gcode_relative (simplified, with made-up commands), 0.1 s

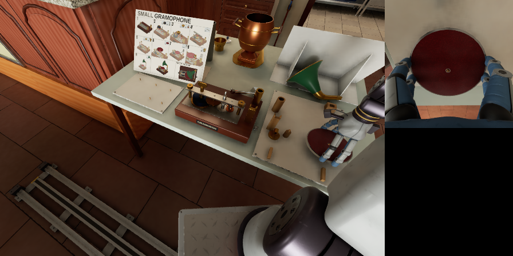R 604 -327 44, -1 1 -100, 86 -50 -1, 126, tips 19 -78 144, 18 75 145, -18 75 146, -18 -78 144. Base. Head -3 53. Camera 310 187 554, 61 -3 -79, -4 -100 0

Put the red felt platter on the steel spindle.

G91 G1 X-0.1 Y0.1 Z10.2 A0.0 B0.0 C0.0 S122.1
